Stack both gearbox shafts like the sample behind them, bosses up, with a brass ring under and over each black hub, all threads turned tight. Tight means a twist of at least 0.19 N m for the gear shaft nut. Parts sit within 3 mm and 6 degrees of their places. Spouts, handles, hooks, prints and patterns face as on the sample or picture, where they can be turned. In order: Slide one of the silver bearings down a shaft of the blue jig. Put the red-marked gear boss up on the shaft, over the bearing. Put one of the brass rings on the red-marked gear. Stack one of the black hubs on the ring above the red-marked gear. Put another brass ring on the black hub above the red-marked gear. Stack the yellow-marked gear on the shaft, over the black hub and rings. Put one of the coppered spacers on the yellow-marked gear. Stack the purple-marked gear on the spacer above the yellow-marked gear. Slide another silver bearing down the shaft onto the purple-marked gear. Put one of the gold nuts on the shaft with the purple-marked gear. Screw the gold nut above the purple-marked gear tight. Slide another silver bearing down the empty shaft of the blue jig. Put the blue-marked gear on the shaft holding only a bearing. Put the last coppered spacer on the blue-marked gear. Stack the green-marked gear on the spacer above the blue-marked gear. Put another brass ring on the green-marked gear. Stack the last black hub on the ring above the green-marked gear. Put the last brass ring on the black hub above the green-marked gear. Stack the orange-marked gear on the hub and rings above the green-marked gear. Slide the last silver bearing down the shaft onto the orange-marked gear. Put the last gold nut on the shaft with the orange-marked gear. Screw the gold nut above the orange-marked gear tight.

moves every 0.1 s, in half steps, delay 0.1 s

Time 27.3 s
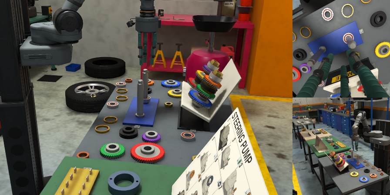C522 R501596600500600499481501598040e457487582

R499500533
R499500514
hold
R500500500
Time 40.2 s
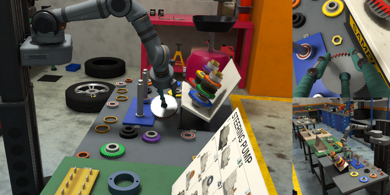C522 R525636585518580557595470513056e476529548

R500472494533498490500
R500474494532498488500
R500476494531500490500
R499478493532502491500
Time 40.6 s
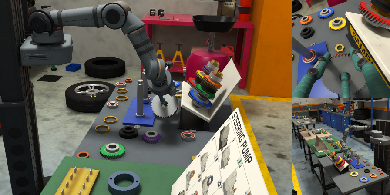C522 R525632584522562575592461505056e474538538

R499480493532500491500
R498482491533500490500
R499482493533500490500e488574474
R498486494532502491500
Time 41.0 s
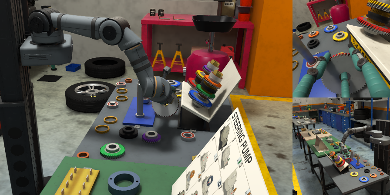C522 R525629583526540588589454495056e472550531

R496486493533502490500
R498486491533502490500
R498490491532500491500
R498490494528500492500
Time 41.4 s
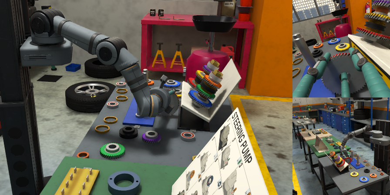C522 R525628581528514595585450482056e469572527

R499492496523502493500
R500490497516502494500
R499492498510500497500
hold
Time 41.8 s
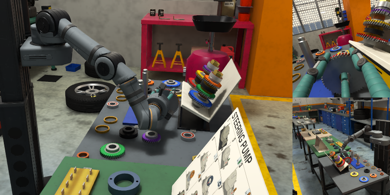C522 R525628580529502596583450476056e468582527

hold
R500492500503502500500
hold
hold
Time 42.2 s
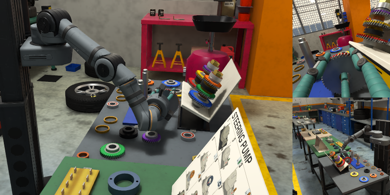C522 R525627580529501596583450475056e468583528

R499496498
R499500498
R500502500
R498502501504500499500
R498502501
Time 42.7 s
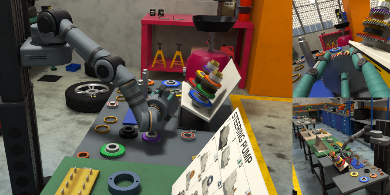C522 R525628580529501596583450475056e468585528

R499504498502500499513
hold
R498504501
hold
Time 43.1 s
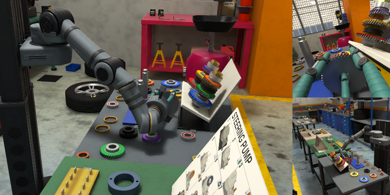C522 R525629580529499596583450474063e467587529

hold
hold
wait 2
R499500496
R497500490
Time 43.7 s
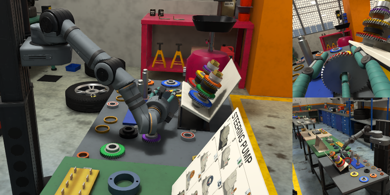C522 R525629580529499596583450474069e467588529

R494500481
R492500475
R492498472498500501500
R492498472496500501500
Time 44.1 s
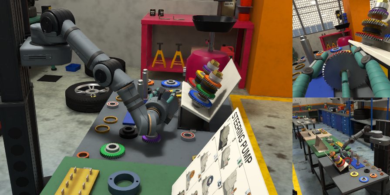C522 R524629576529499596583450474069e466589528

R493492477485500505500
R493490482475500508500e511396464
R492482488467502510500
R493482492462502511500
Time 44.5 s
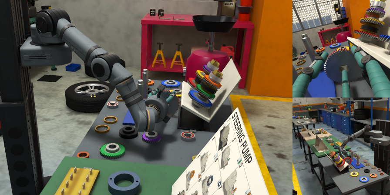C522 R522628571529513595585450480069e467571521

R493482492461502513500
R492482491462502511500
R495482491462500511500
R496482495461498510500
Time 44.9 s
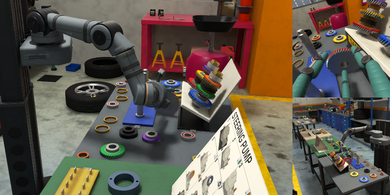C522 R521624569530538588588453490069e467550521

R498484504463496503500
R500486513463492497500
R502488514471490494500
R502490514478490496500
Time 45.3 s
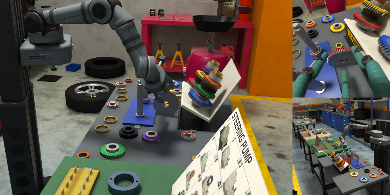C522 R521620570527563573589454507069e465527531

R500492513483492496500
R502492514482490494500
R502492514482490494500
R502492514483490496500
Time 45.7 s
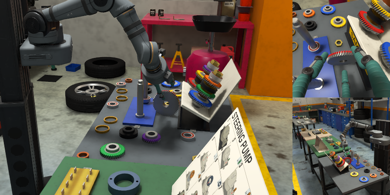C522 R521619573525571566586453518069e465522535

R500492513483492496500
R503492513482492494500
R502492514482490497500
R502492514482490497500
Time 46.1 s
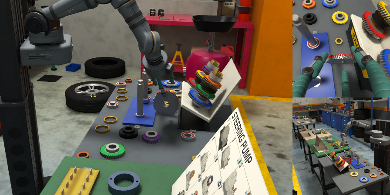C522 R521617576524578558583453530069e464516541

R502492514482490497500
R500492513482490497500
R500492513482488497500
R500492513482488497500
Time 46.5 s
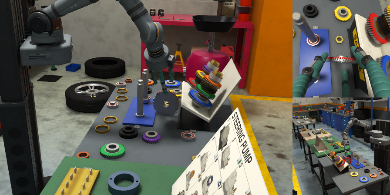C522 R521615579522585549579456542069e464511547

R502492514483490499500
R502492514483490499500
R502492511483490499500
R502494511482490500500
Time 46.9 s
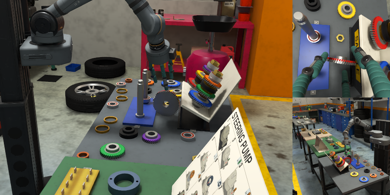C522 R522614581520590539575460554069e465506554

R502494511482490500500
R503496513482492500500
R500498513481492503500
R502498514480492504500
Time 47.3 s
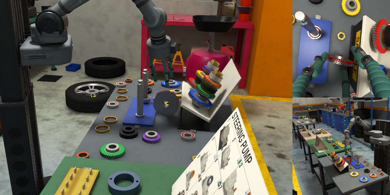C522 R522612584517595527570469564069e467502562

R503498513480494504500
R503498513481494503500e509496535
R502500511481494503500e509498535
R499500511480494504500e511502538
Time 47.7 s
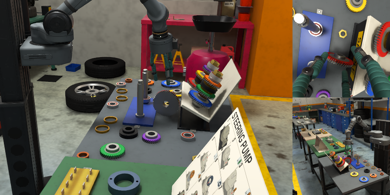C522 R523612587514598515567479571069e469500568

R502500511480494504500e513498539
R503498513480494504500e513502539
R503498513480494504500e514502541
R502498511481494503500
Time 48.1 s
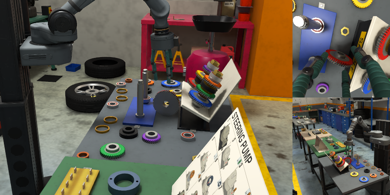C522 R523612589511599502564492576069e471500576

R502498511481494503500
R503498510483494504500
R504498507487496503500
hold
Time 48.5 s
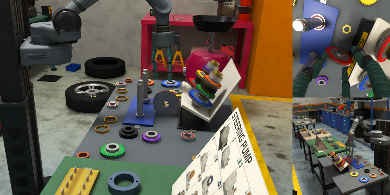C522 R524611591508599489561504579069e474501584

hold
hold
R500502506494496502500
R501504510485494505500
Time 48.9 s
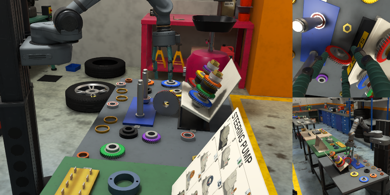C522 R524611592508599486561506579069e475502586

R502506511481494506500
R503506510481494506500
R504512505481494506500
R504520502481494506500
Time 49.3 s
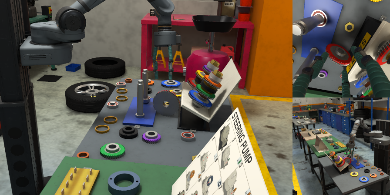C522 R524612594505597475556518581069e478504593

R504524502480496507500
R504524502481496506500
R506526500481494506500
R504526499481494506500
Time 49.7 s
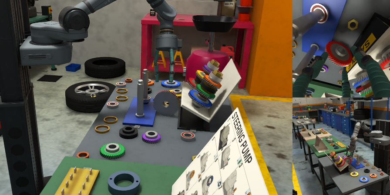C522 R525617594501592462552532579069e483511601

R504528499480496507500
R504528499481496506500
R506528500482494507500
R506528498482494507500
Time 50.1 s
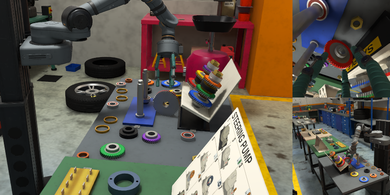C522 R526623594498586449548545575069e488520610

R504528499482496507500
R506530500480496507500
R508538501475494511500
R508544501472492514500
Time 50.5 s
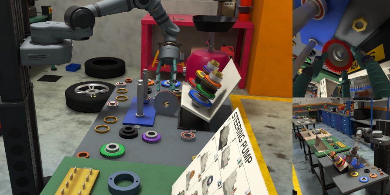C522 R527629594495578438542558570069e493531618

R507536499475494511500
R504524499484496506500
R502510499493498501500
hold
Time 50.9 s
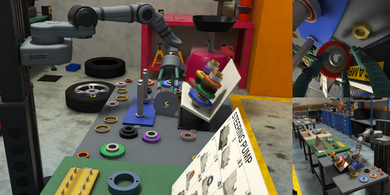C522 R529636594491566425534572560069e497548627

hold
hold
R499504496
R498508491
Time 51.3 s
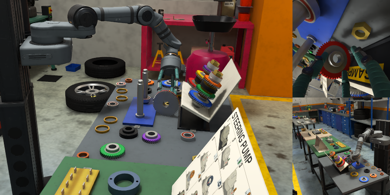C522 R529636594492565425535573559069e496549627

R498512486
R498514483
R498516483
R498514483
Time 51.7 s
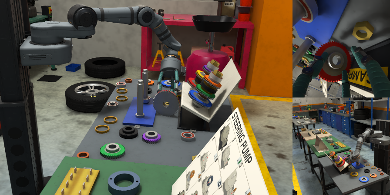C522 R528639591492565425535573559069e497550625

R500512484
R501508489
R499504496
hold
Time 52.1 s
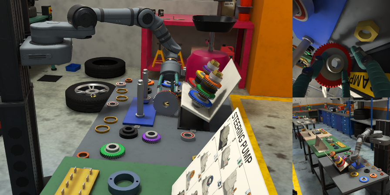C522 R528641588492565425535573559069e497551624

hold
R500500500500500500471
hold
hold
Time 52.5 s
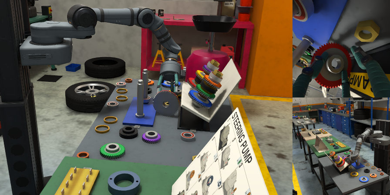C522 R528641588492565425535573559068e497551623

hold
hold
hold
hold
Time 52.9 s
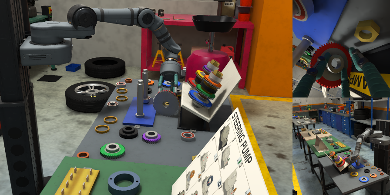C522 R528641587492565425535573559057e497551623

hold
hold
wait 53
R500498500
R500494500503500500500
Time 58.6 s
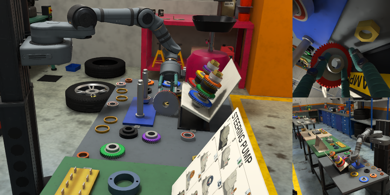C522 R528641587492565425535573559057e497551623

R501490502508500501500
R500486500516500500500
R498482501520500499500
R496480501524500498500
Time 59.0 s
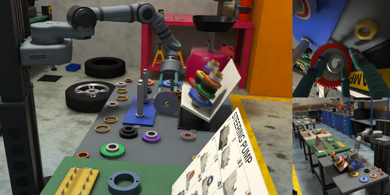C522 R528640588493573432535566567057e497546620

R497482503527500498500
R494482502528498499500
R496484501530498498500
R496484501530498498500
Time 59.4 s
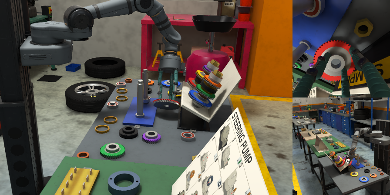C522 R528638588496587450535548581058e495532609

R496486498530498498500
R496488498530498498500e482468439
R496490498531498497500
R496490498531496497500
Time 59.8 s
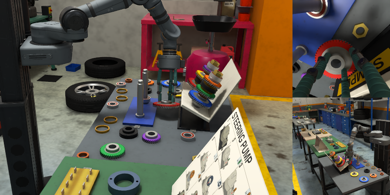C522 R527637588499597474535525590057e491523596

R495490497530496495500
R495492497530496495500
R496494495532496494500
R498494494532498494500
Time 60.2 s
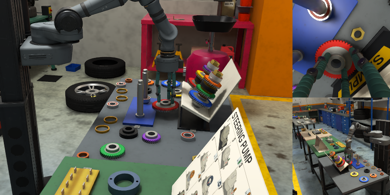C522 R526638588503600499532500595057e487518582

R498494491532498494500
R498494491530496492500
R497494490530496492500
R495494491532498491500
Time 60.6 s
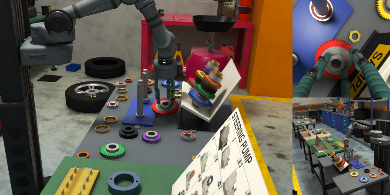C522 R525638586508597524529475592057e483520567

R497496490532498491500
R497498490533498490500
R497500490533498490500
R497500490532500491500
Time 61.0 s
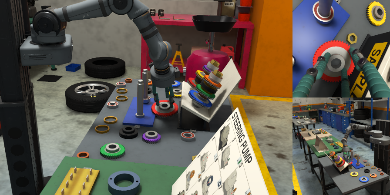C522 R524639584514587546526452584057e477527553

R498498491529500491500
R501496492522500492500
R500496494516500494500
R500496497510500497500
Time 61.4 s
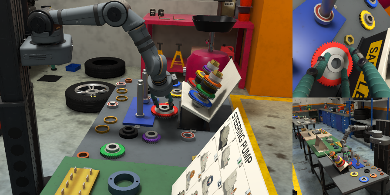C522 R524640582518577562522436573057e474537543

hold
hold
hold
hold
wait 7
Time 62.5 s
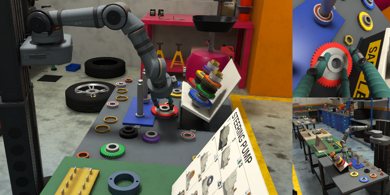C522 R524640582519575564521433571057e474539541

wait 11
R499496498501500502500
R499498498502500506500
R502502499502500511500
R504504499502500511500
R504504499502500509500
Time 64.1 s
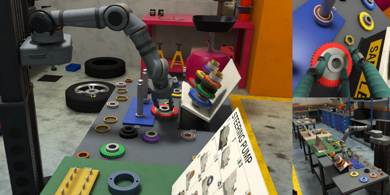C522 R524641582515575564525434571057e476540541

R500502497501500507513
R500500497
hold
hold
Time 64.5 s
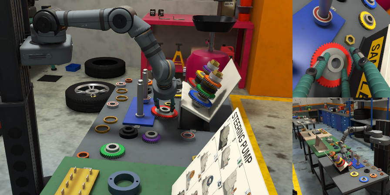C522 R525642582510575565529435570062e479542541

hold
hold
hold
hold
R500492500
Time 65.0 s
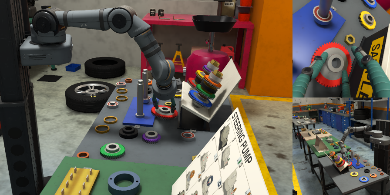C522 R525642582511575565528435571070e479542541

R500484500498500501500
R500476500493500504500
R500476500485500505500
R500484500477498507500
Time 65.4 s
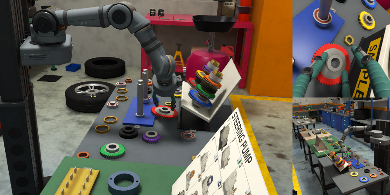C522 R525638581510578562529438573070e479539542

R498494501472498511500
R500500500468498512500
R502504499465498512494
R502504499464498513500
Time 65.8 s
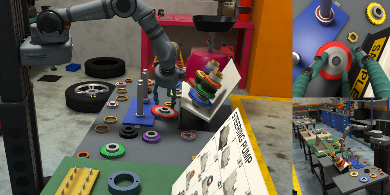C522 R525637581503589545532457584070e481529550

R500506497464498513500
R500506497464496513500
R500504497465498512500
R502504499468498512500
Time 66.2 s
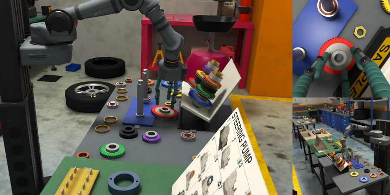C522 R525638581494598520533483593064e486525563

R500504497472498511500
R502504496480498507500
R500502497487500503500
R499500498493500501500
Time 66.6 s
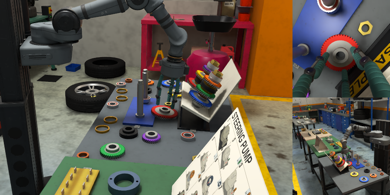C522 R525639580488599503533501594064e491525573

hold
hold
R497518500
R494534500
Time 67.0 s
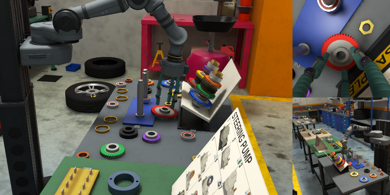C522 R525639580488599501533503594064e491525574

R494534500
R496526501500500500476
R498516501
hold
